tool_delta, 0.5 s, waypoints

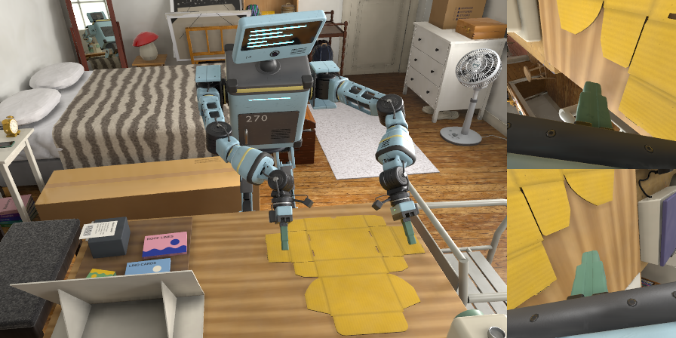R 73 876 924, 3 72 -70, 4 -70 -72, 0. L 483 895 957, 18 69 -70, 5 71 71, 0. Base. Camera 1767, -2 54 84, 100 3 0

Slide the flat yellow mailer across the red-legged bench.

R500481519501500500500 L494498515504502507501 B500500500
